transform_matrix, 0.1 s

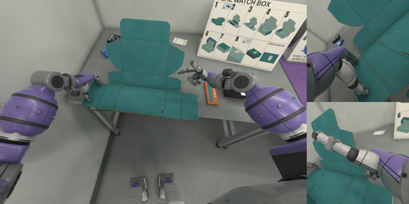R 438 -177 939, -2 81 -58, 99 -6 -13, 41, tips 123 19 41, 29 110 121, 5 40 64, -10 37 59. L 494 252 867, 2 0 -100, -90 43 -1, 85, tips 15 3 125, 21 -98 126, 4 -98 125, -12 -98 121. Base. Head -6 60. Camera 101 -7 1389, 50 -5 -87, -10 -99 0
right matrix: 0.139 0.990 -0.021 0.438 0.576 -0.064 0.815 -0.177 0.805 -0.126 -0.579 0.939; gripper: 0.041; thumb: 0.123 0.019 0.041; index: 0.029 0.110 0.121; middle: 0.005 0.040 0.064; ring: -0.010 0.037 0.059
left matrix: -0.431 -0.902 0.016 0.494 -0.902 0.431 -0.001 0.252 -0.006 -0.015 -1.000 0.867; gripper: 0.085; thumb: 0.015 0.003 0.125; index: 0.021 -0.098 0.126; middle: 0.004 -0.098 0.125; ring: -0.012 -0.098 0.121
base: 0.000 0.000 0.000
head: -0.101 1.050

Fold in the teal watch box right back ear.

right matrix: 0.141 0.990 -0.023 0.436 0.597 -0.067 0.799 -0.173 0.790 -0.126 -0.600 0.915; thumb: 0.123 0.019 0.042; index: 0.029 0.111 0.121
left matrix: -0.428 -0.904 0.005 0.492 -0.904 0.428 -0.001 0.251 -0.001 -0.005 -1.000 0.857; gripper: 0.071; thumb: 0.016 -0.003 0.125; index: 0.021 -0.097 0.125; middle: 0.003 -0.095 0.126; ring: -0.012 -0.097 0.121
